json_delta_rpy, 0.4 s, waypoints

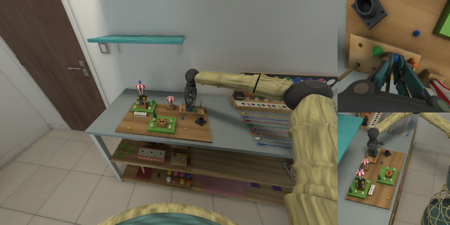R 823 -134 61, -1 -1 -100, 12 99 -1, 11. Camera 137 1 554, 78 1 -62, 1 -100 0

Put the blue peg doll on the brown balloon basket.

{"arm": {"position": {"x": -13.9, "y": 19.3, "z": 39.7}, "rotation": {"roll": 0.1, "pitch": -0.1, "yaw": -1.0}, "grip": 0.00}}
